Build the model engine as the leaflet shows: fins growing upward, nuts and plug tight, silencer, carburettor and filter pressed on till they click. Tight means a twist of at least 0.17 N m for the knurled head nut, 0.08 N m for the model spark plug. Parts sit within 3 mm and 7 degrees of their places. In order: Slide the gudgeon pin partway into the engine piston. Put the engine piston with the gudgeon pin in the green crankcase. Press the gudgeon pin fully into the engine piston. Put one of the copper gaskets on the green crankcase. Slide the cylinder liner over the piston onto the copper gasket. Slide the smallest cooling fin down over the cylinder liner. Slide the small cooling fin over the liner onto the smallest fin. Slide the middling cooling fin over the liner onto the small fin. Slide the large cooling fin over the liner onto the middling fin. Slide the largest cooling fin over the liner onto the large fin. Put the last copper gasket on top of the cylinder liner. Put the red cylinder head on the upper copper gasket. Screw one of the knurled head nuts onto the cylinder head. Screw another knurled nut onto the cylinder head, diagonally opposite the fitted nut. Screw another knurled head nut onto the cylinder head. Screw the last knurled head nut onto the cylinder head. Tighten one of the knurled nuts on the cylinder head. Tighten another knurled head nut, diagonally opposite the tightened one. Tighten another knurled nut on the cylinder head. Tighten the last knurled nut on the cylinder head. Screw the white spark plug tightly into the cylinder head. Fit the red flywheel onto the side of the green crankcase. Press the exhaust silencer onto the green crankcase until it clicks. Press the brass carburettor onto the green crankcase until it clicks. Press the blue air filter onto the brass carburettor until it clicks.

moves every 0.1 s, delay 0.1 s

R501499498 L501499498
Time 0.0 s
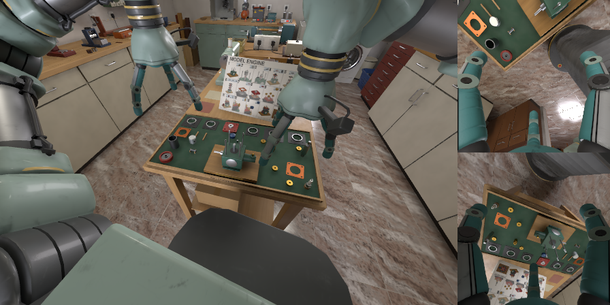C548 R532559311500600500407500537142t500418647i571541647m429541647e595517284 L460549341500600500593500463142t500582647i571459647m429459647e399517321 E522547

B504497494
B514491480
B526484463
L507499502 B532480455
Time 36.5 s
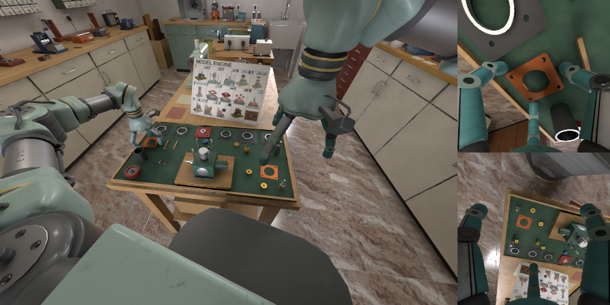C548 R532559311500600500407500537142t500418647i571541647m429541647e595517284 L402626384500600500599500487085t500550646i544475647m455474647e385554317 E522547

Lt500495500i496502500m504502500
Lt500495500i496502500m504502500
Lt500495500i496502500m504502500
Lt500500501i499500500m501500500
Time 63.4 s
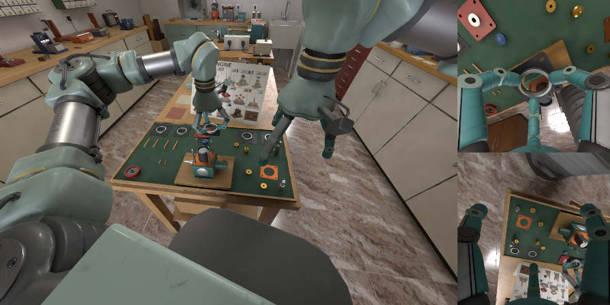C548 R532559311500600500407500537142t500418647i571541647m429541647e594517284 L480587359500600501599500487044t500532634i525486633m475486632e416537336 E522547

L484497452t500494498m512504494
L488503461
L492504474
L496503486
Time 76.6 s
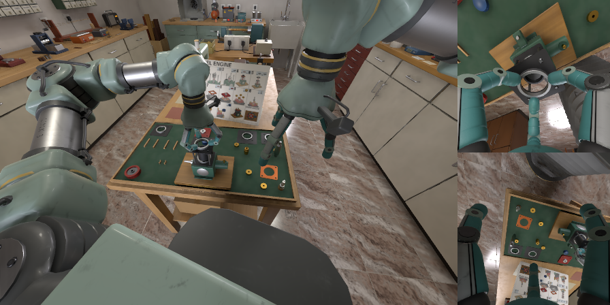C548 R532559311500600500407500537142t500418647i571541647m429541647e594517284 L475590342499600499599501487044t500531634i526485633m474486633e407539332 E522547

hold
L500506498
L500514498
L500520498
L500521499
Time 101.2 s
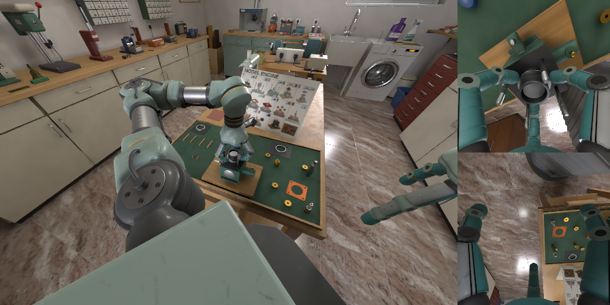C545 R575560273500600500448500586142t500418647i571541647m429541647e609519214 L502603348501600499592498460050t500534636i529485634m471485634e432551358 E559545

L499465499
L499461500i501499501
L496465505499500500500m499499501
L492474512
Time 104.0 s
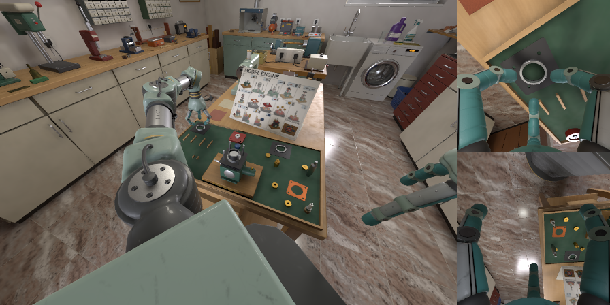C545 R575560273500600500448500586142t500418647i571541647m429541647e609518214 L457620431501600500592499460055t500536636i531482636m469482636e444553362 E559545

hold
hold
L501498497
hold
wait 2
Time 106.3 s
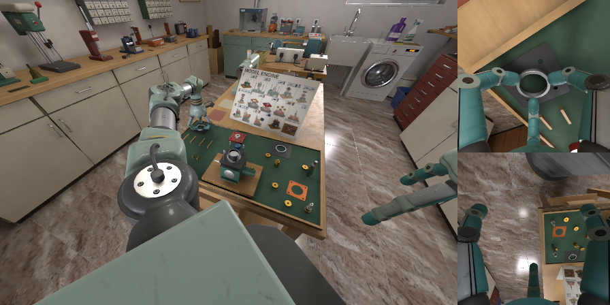C545 R575560273500600500448500586142t500418647i571541647m429541647e609518214 L458629432501600500592499460045t500532634i526485632m474485632e446556363 E559545

Lt500497498
Li494503498m506503498
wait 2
L501495497t500497499i493503497
L502492496t500496499i492504497m507504497
L505487489t500495498m508504496
L509482481i491505496m509505496
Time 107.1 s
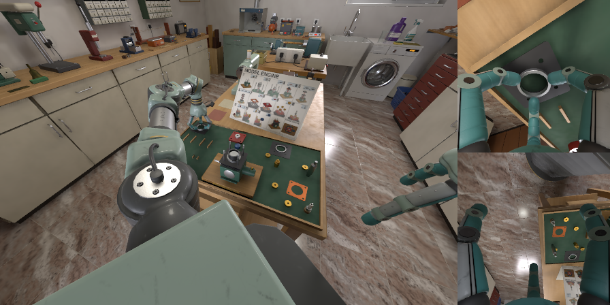C545 R575560273500600500448500586142t500418647i571541647m429541647e609518214 L458628431500600500592500460044t500531634i526486633m474486633e445555362 E559545

L515475469t500494497m510505495
L520469460
L524465453
L526464450
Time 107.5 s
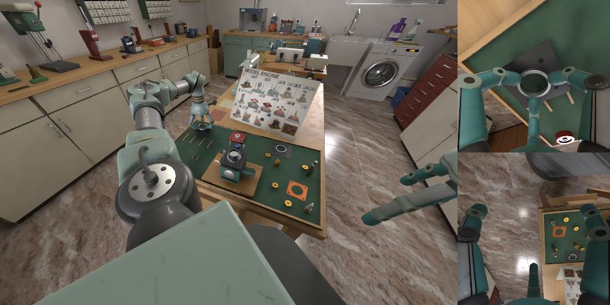C545 R575560273500600500448500586142t500418647i571541647m429541647e609518214 L464619420500600500592500460044t500531634i526486633m474486633e431553357 E559545

L527463449
Re499500503 L528463449e484503490
L528462448
L528462448
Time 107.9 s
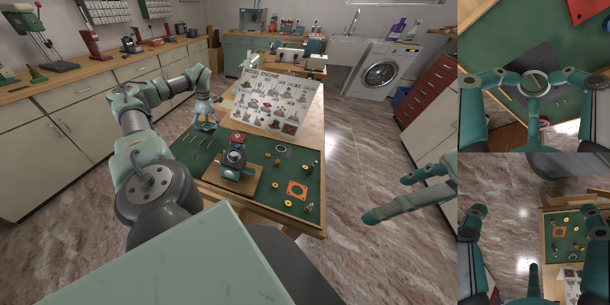C545 R575560273500600500448500586142t500418647i571541647m429541647e609518214 L472609405500600501592500461044t500531634i526486633m474486633e425553353 E559545

L527462448
L527463448
L527463448
L528464448
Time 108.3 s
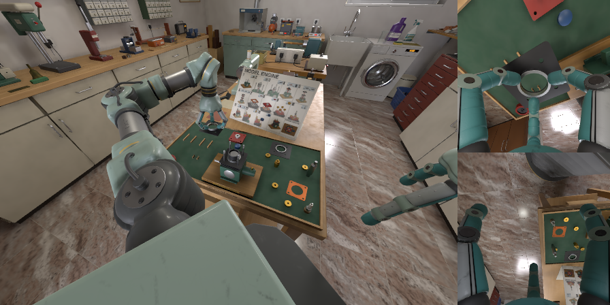C545 R575560273500600500448500586142t500418647i571541647m429541647e609518214 L481597388500600501592500461044t500531634i526486633m474486633e422553352 E559545

L527467449
L527472450
L528481447
L530489444
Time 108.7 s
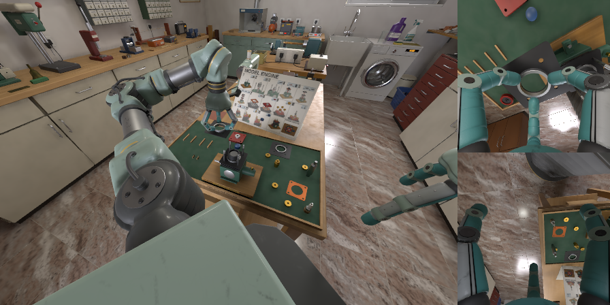C545 R575560273500600500448500586142t500418647i571541647m429541647e609518214 L491586370500600501592500461044t500531634i526486633m474486633e427551354 E559545

L529497444
L527501448
L522504458499500500500
L516505469
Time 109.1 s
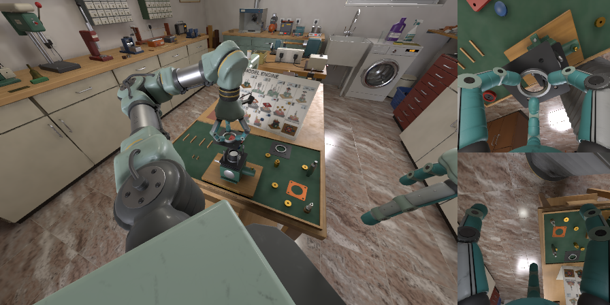C545 R575560273500600500448500586142t500418647i571541647m429541647e609518214 L500586354500600501592500461044t500531634i526486633m474486633e432549357 E559545

L509504482
hold
hold
Lt500493497m509505496
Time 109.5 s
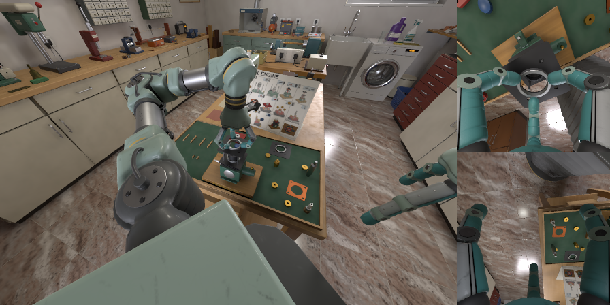C545 R575560273500600500448500586142t500418647i571541647m429541647e609518214 L503588348500600500592500461044t500531634i526486633m474486633e436548359 E559545

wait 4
L499498499
hold
hold
L499499499
hold
hold
L500498499
L500500499
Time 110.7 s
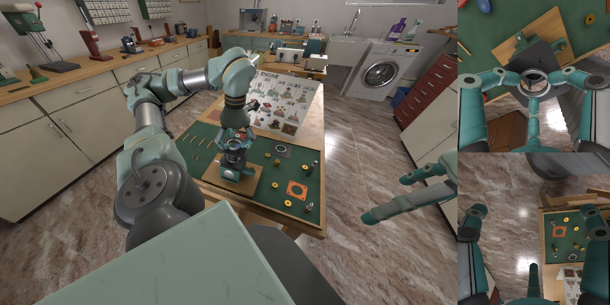C545 R575560273500600500448500586142t500418647i571541647m429541647e609518214 L503588348500600500592500461044t500531634i526486633m474486633e436548359 E559545

L499503498500501500500
L499506497499501500500
L499507497
L499506498
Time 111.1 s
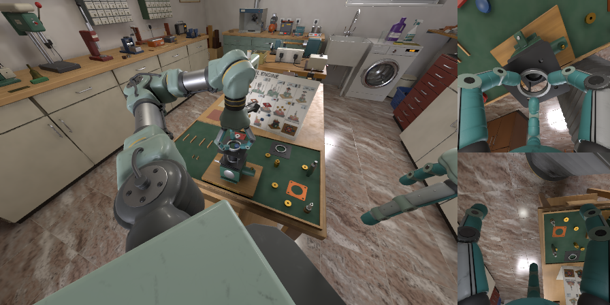C545 R575560273500600500448500586142t500418647i571541647m429541647e609518214 L502590348500600499592499460044t500531634i526486633m474486633e436549359 E559545

hold
hold
hold
hold
L500505499
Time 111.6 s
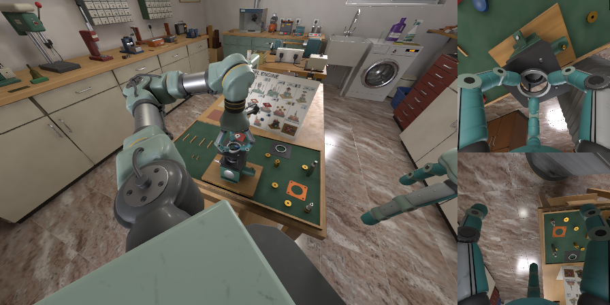C545 R575560273500600500448500586142t500418647i571541647m429541647e609518214 L502591348500600499592499460044t500531634i526486633m474486633e435549359 E559545

L500510500
L500513500t500493495i492506496
L500511500
L500508499
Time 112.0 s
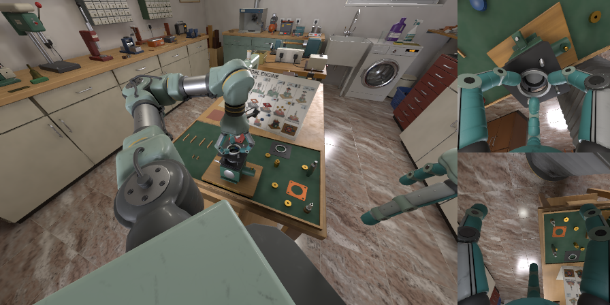C545 R575560273500600500448500586142t500418647i571541647m429541647e609518214 L502595348500600499592500460044t500531633i526486633m474486633e435550359 E559545

L500507499
hold
hold
hold
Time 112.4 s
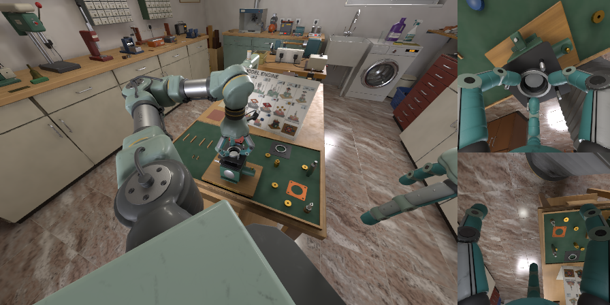C545 R575560274500600500448500586142t500418647i571541647m429541647e609518214 L503597348500600499592500460044t500531633i526486633m474486633e434550359 E559545

hold
L499503499
L499507498
L499510498
L499509498t500494498i494505498m507504498
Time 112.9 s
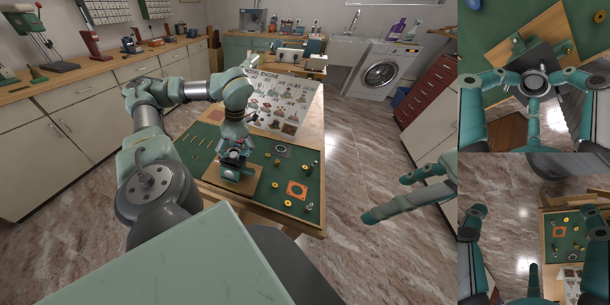C545 R575560274500600500448500586142t500418647i571541647m429541647e609518214 L502599348500600499592500460044t500531632i526486633m474486633e434550358 E559545

Lt500498499i498502499m502501499
Lt500501501i501500500m499500500
L500499499t500502502i502499499m498499499
Lt500504504i503498501m497498501
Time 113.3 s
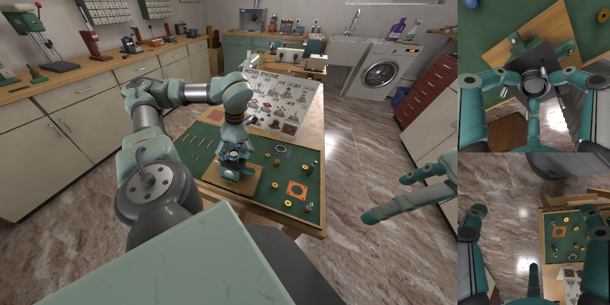C545 R575560273500600500448500586142t500418647i571541647m429541647e609518214 L502601348500600499592499460046t500532634i527486633m473486633e434551358 E559545

Lt500502502m497498502
Lt500500501
hold
Lm499499501
hold
Lm499499500
Lt500500499
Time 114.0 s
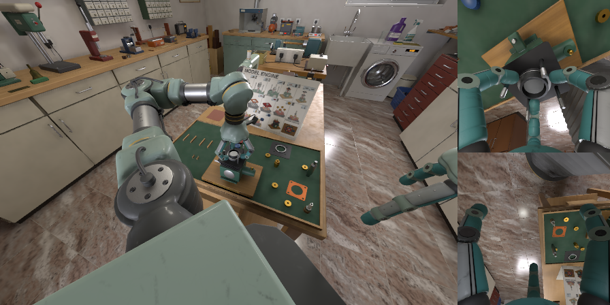C545 R575560273500600500448500586142t500418647i571541647m429541647e609518214 L503601348500600499592499460051t500534635i529484634m470484635e434551358 E559545

Lm500499500
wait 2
L499489498
L499480498
L500470499
L501469500i501499501m500499500
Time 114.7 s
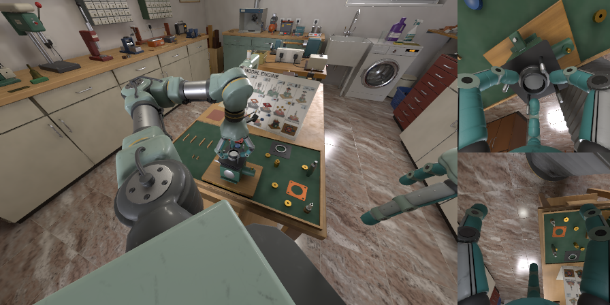C545 R575560273500600500448500586142t500418647i571541647m429541647e609518214 L502596348500600499592499460051t500534635i529484634m470484635e434550358 E559545

L506474503
L513482506i501499502m500499501
L525487514i501499502m499499502
L536489521t500501501
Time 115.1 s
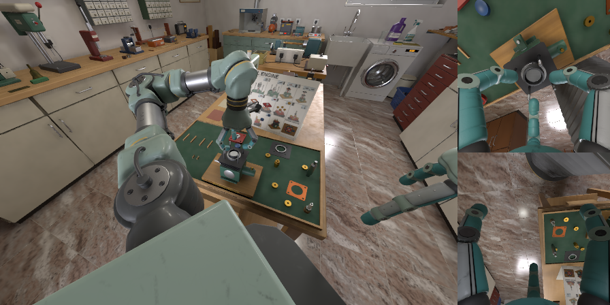C545 R575560273500600500448500586142t500418647i571541647m429541647e609518214 L505589350500600499592499460052t500534635i530483636m470483635e437549360 E559545

L545493527
L550498529501500500500
L551510530
L550520530
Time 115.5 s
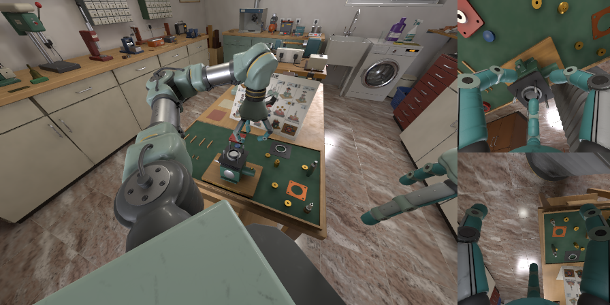C545 R575560273500600500448500586142t500418647i571541647m429541647e609518214 L522588360500600499592500460054t500534636i531483637m469482637e454547365 E559545

L548530529
L547535528
L546537527
L546538527
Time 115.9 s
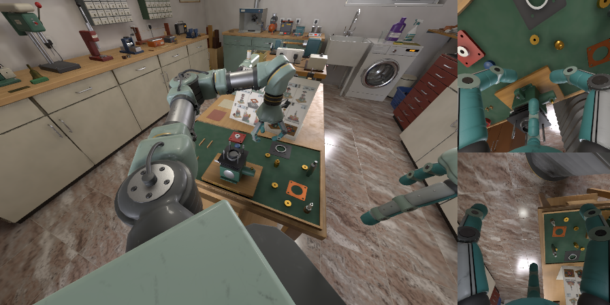C545 R575560273500600500448500586142t500418647i571541647m429541647e609518214 L536598369500600499592500460054t500534636i531483637m469482637e465549367 E559545

L546537527
L545537527
L543536526
L539533524
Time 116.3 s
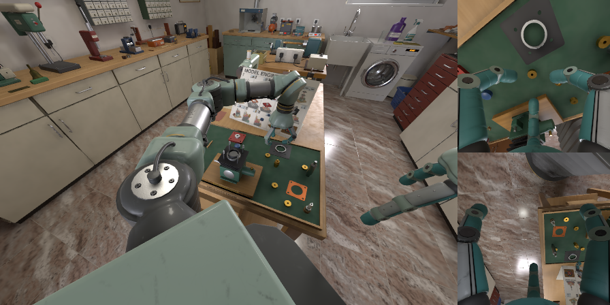C545 R575560273500600500448500586142t500418647i571541647m429541647e609518214 L553612380500600499592500460054t500534636i531483637m469482637e484555366 E559545

L531526519
L522518513
L512509506502500499500
L505503502
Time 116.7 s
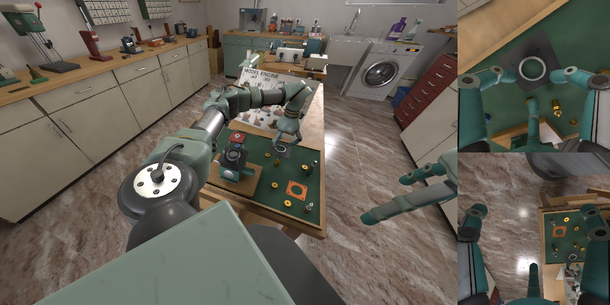C545 R575560273500600500448500586142t500418647i571541647m429541647e608518214 L562620385500600499592500460054t500534636i531483637m469482637e495559364 E559545

hold
hold
hold
L500506499
L499513499500499500500
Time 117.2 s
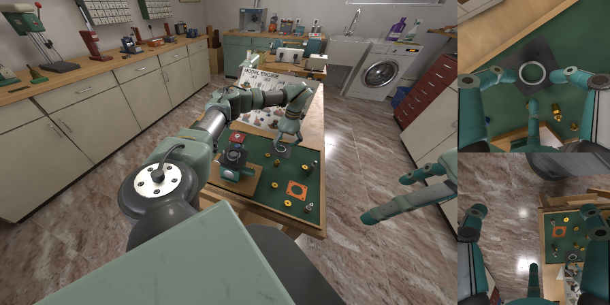C545 R575560273500600500448500586142t500418647i571541647m429541647e609518214 L563620386500600500592500460054t500534636i531483637m469482637e495559364 E559545

L499518499
L499517500
L500516499
L500514499
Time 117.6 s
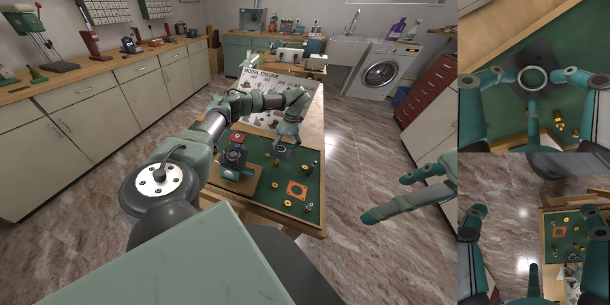C545 R575560273500600500448500586142t500418647i571541647m429541647e608518214 L563626386500600500592500461054t500534636i531483637m469482637e495562364 E559545

L500509498
L499504498
L499500498500500500500
L499499499t500498499i496502496m504502496
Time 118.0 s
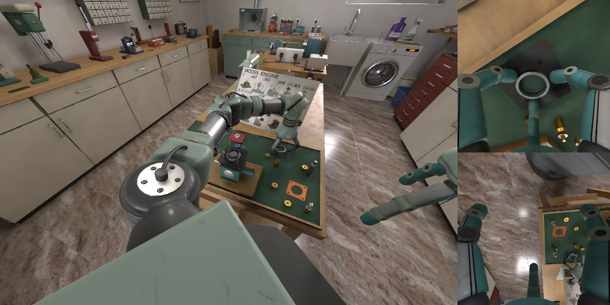C545 R575560273500600500448500586142t500418647i571541647m429541647e608518214 L563630386500600500592500461054t500534636i531483637m469482637e496564364 E559545

Lt500495497m505503496
Li496502497
Lt500499499i500499500m499500500
Lt500501501i497502499m503502499
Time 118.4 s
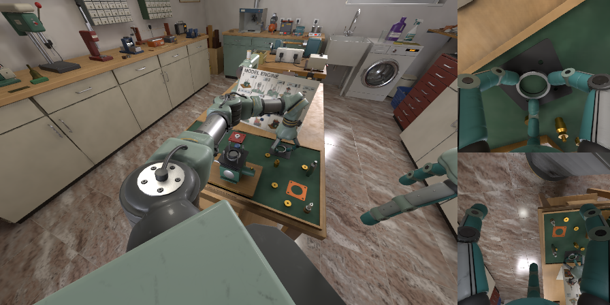C545 R575560273500600500448500586142t500418647i571541647m429541647e608518214 L563630386500600500592500461047t500531634i528484633m472484633e496564364 E559545

Lt500500501i496503498m505503498
Lt500498499i495503497m506503497
Lt500496498
hold
hold
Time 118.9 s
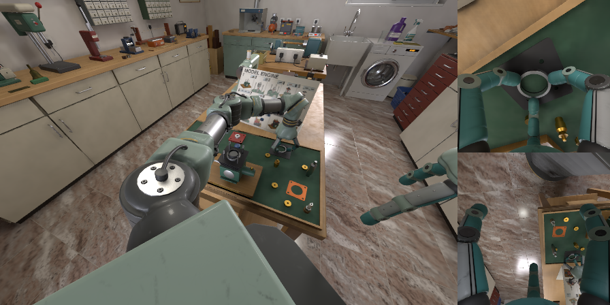C545 R575560273500600500448500586142t500418647i571541647m429541647e609518214 L563630386500600500592500461045t500531633i526485632m474485632e496564364 E559545

L499494498
L497489497
L492479494m504503498
L485471489i495503498m504504498
L474462482t500496498m505504498
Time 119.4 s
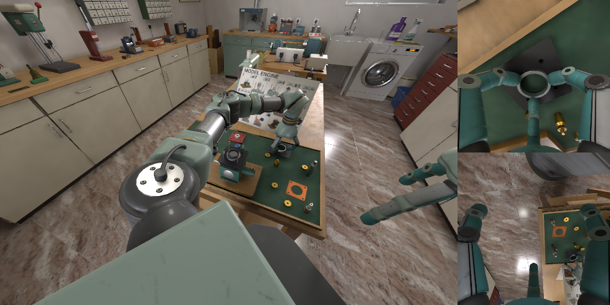C545 R575560273500600500448500586142t500418647i571541647m429541647e608518214 L561626385500600500592500460044t500531634i526485632m474485632e494563364 E559545

L464456476i494503497m506504497
L457452472t500495497i494504497m507504496
L454451471t500494497i493504497m508505496
L454450470i492505497
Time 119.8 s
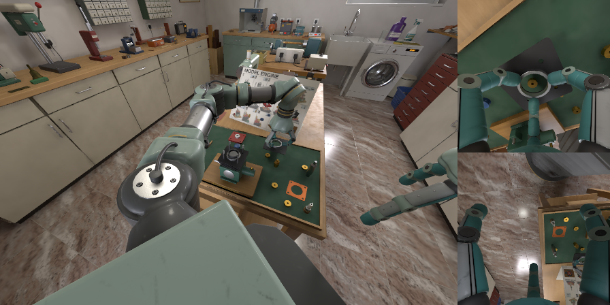C545 R575560273500600500448500586142t500418647i571541647m429541647e609518214 L548610377501600501592500460044t500531633i526485632m474485632e478554367 E559545

L454450470t500493497
L455450470
L455452470
L458458472
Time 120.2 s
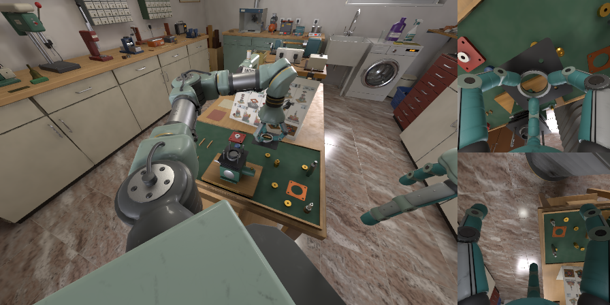C545 R575560273500600500448500586142t500418647i571541647m429541647e609518214 L535596368501600501592500460044t500531633i526485633m474485632e467549367 E559545

L461466474
L459477473
L455487470
L451497467
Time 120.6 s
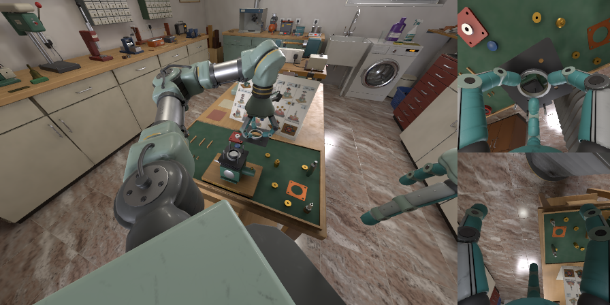C545 R575560273500600500448500586142t500418647i571541647m429541647e609518214 L521586360500600500592500461044t500531633i526485633m474485632e455546365 E559545

L451502467
L458505472
L469505479
L482503488
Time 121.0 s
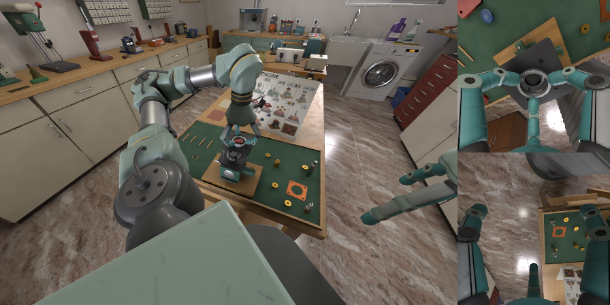C545 R575560273500600500448500586142t500418647i571541647m429541647e609518214 L505587349501600500592500461044t500531633i526485633m474485632e439548360 E559545

hold
hold
hold
hold
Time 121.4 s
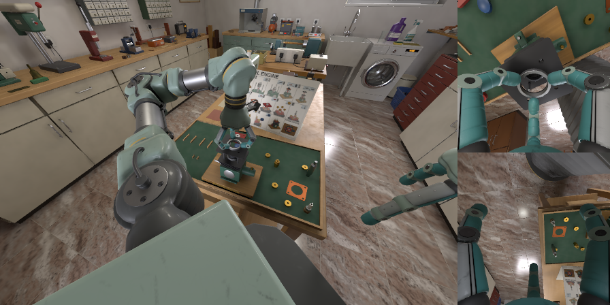C545 R575560273500600500448500586142t500418647i571541647m429541647e609518214 L503588348500600500592500461044t500531633i526485633m474485632e436548359 E559545

L499501498
L499503498500501499500
L499505498
L499505499
L499505499i493506496
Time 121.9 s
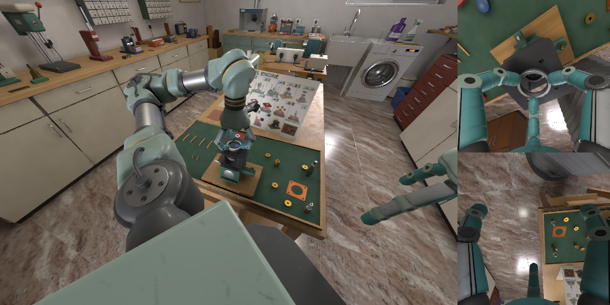C545 R575560273500600500448500586142t500418647i571541647m429541647e609518214 L503589348501600500592499460044t500531633i526485633m474485632e436549359 E559545

L500505499
L500503499
hold
hold
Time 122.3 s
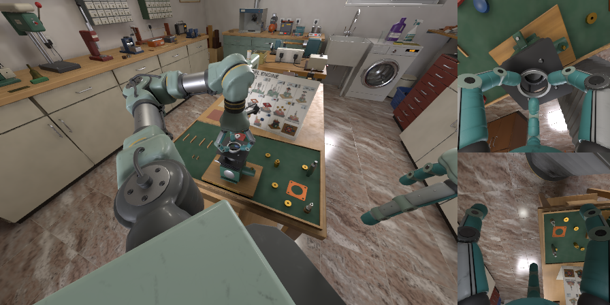C545 R575560273500600500448500586142t500418647i571541647m429541647e609518214 L503591348501600500592499460044t500531633i526486633m474485632e435549359 E559545

hold
L500505499
L500510499m507506497
L500513499
L500511499
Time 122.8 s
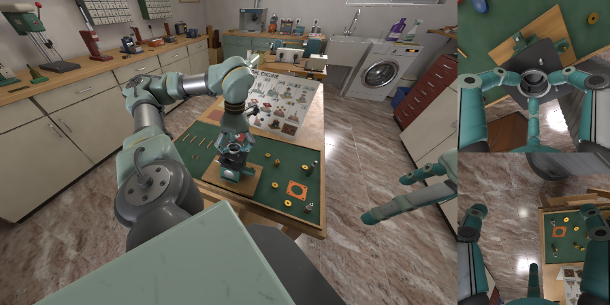C545 R575560273500600500448500586142t500418647i571541647m429541647e609518214 L503593348501600500592499460044t500531634i526486633m474485632e435550359 E559545

L500508499
L500506499
hold
L500501499
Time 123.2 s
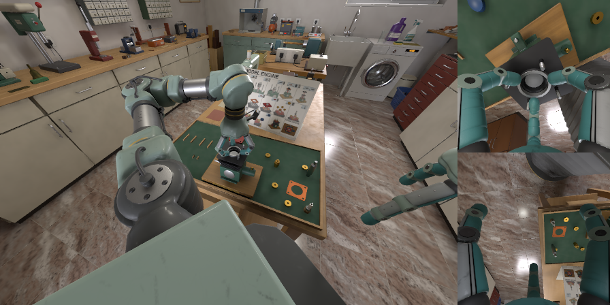C545 R575560273500600500448500586142t500418647i571541647m429541647e609518214 L503597348501600500592499460044t500531634i526486633m474486633e434550358 E559545

hold
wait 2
L500501498
L499503498t500495497i495505496m506504497
L499503498t500498499i498502499m502502499
